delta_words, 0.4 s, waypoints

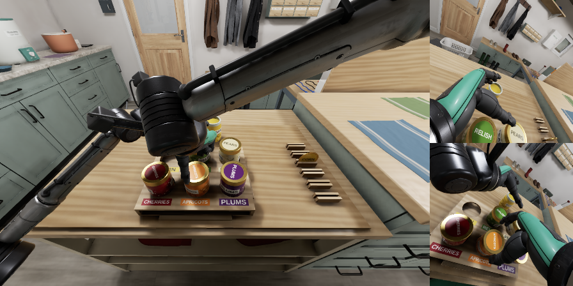R -58 272 235, -4 100 1, 12 -1 99, 85, tips 14 -2 124, 24 96 125, 6 99 125, -10 41 60, -22 40 54. L -44 235 408, 90 36 24, 25 1 -97, 96, tips 15 13 123, 21 -106 124, 4 -107 125, -13 -107 122, -28 -104 102. Base. Head 0 30. Camera 434, 0 67 75, 100 0 0

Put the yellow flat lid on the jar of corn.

R up 4 close 3t501501500i500499500m500497501r500499505l501499505 L right 0t500499500i500499499m500500500r500500500l500500500 B500500500
